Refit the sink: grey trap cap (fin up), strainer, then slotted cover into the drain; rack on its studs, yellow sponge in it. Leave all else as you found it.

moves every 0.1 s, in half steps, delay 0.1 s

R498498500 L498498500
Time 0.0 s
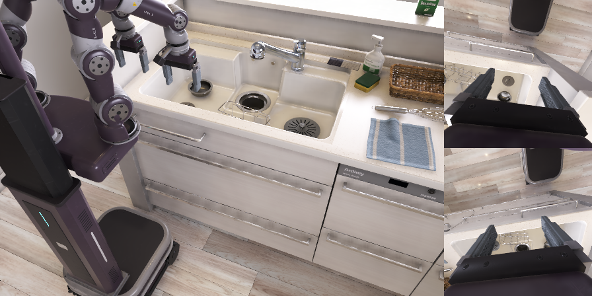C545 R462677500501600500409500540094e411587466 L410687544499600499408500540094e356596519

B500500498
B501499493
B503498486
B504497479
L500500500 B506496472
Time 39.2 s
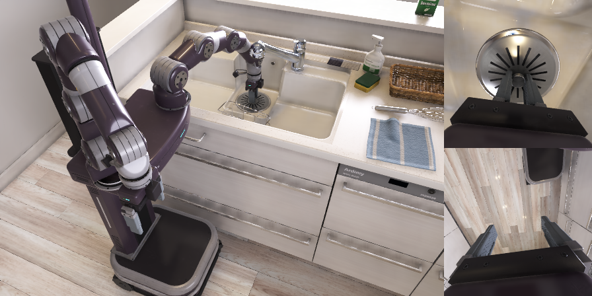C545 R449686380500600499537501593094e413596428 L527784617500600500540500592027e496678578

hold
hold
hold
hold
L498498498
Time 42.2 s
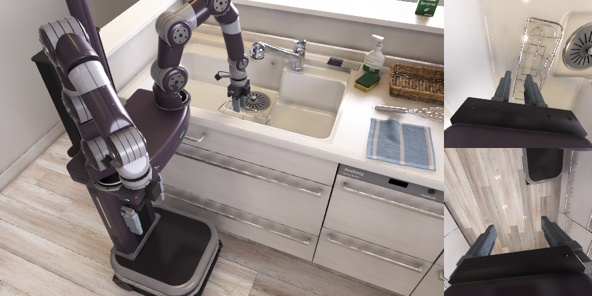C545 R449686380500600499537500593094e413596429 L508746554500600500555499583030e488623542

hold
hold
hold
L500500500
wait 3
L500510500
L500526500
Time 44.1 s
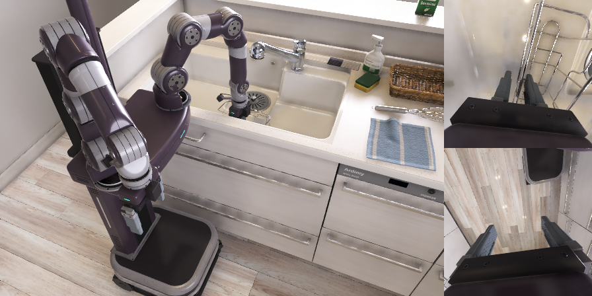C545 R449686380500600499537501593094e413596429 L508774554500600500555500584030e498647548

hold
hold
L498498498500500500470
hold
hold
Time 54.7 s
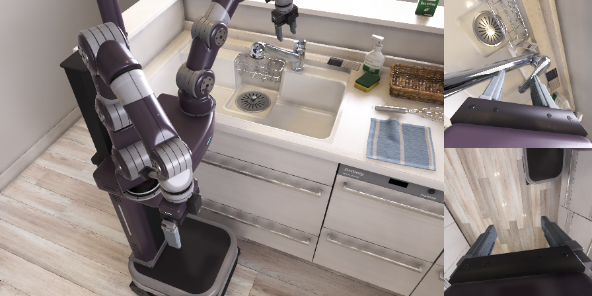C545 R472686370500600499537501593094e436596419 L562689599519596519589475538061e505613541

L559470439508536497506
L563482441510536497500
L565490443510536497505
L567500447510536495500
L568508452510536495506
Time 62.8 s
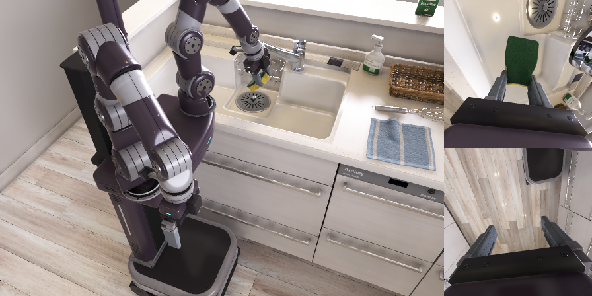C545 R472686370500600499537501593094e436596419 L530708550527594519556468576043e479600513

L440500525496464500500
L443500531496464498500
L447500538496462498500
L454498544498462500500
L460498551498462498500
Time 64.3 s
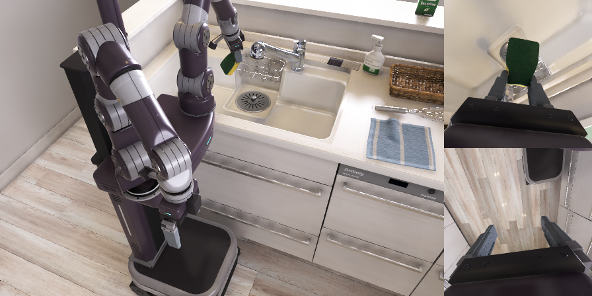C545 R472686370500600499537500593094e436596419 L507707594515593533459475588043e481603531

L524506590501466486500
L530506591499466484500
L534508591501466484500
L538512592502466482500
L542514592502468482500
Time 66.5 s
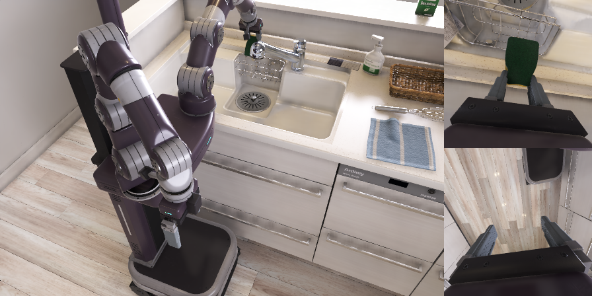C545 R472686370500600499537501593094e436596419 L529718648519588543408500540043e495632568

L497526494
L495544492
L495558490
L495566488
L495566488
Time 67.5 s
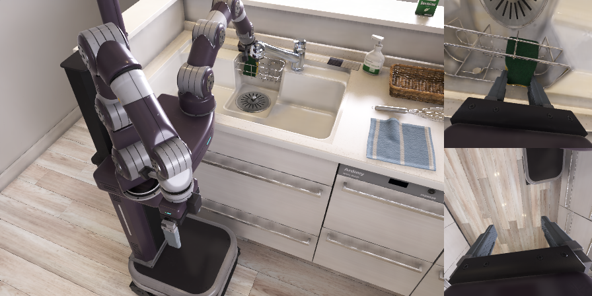C545 R472686371500600499537501593094e436596419 L527743645519588543408500540043e497644573

hold
hold
hold
L500500498500500500539
hold
hold
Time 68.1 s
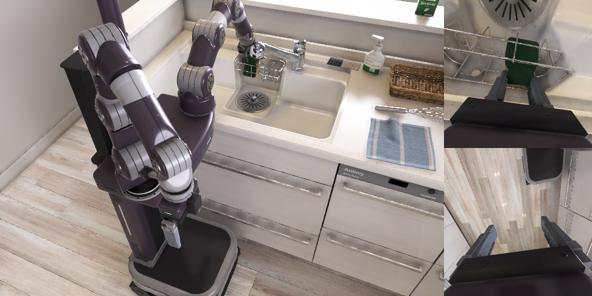C545 R472686370500600499537501593094e436596419 L527744645519588543408500540043e498645573

hold
hold
hold
L498488498
L497474494
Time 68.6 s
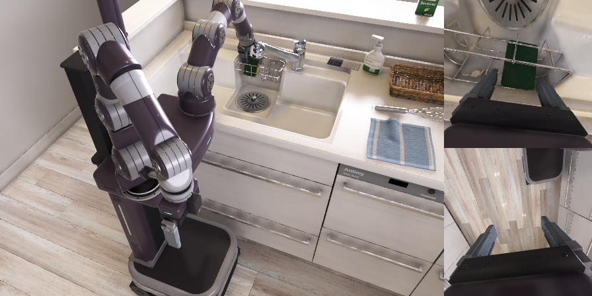C545 R472686370500600499537501593094e436596419 L527744644519588543408500540082e497644573

L495452486
L492424477
L488404473
L486398471
L488400471498500500512
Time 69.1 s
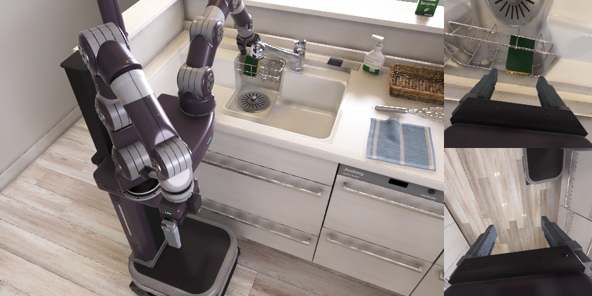C545 R472686370500600499537501593094e436596419 L525726640519588544408500540082e494628564

L488400473
L490416477
L491440483
L497464490
hold
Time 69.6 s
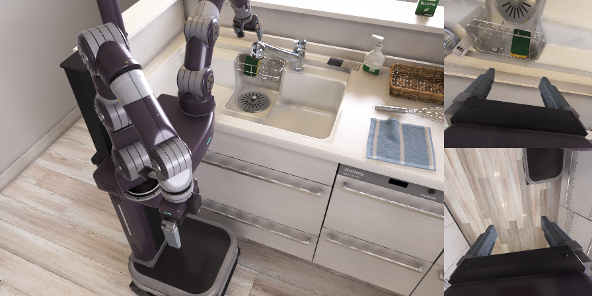C545 R472686370500600499537501593094e436596419 L522706634519588543408500540094e490618555

L500496498
hold
hold
hold
hold
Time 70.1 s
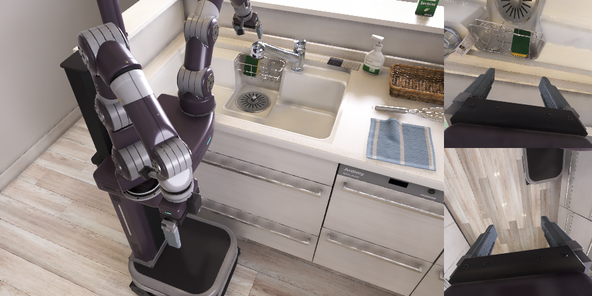C545 R472686370500600499537501593094e436596419 L522705634519588543408500540094e490617554

hold
hold
hold
hold
hold
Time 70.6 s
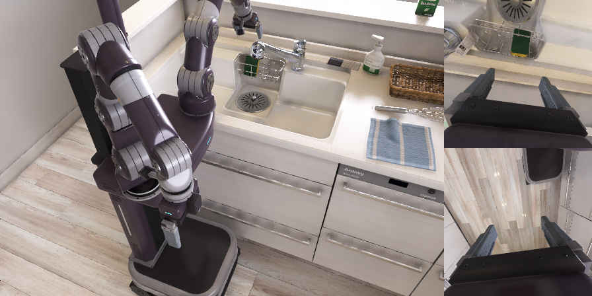C545 R472686370500600499537501593094e436596419 L522705634519588543408500540094e490617554

done
